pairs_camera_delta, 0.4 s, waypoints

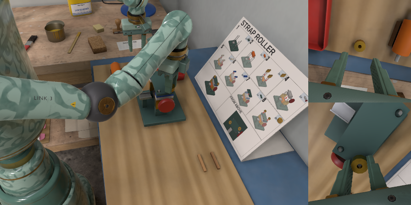R 54 -52 822, -3 71 70, 47 -61 64, 25. L -71 -227 1059, -3 71 70, -97 13 -18, 40. Base. Camera 686, 3 -71 -70

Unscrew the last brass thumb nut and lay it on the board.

R: position x=+0 y=+0 z=-1 rotation rx=+1.7 ry=-39.6 rz=-39.4 grip=-9 | L: position x=+0 y=+0 z=+0 rotation rx=+0.0 ry=-0.1 rz=+0.0 | base forward=+0 left=+0 turn_left=+0.0
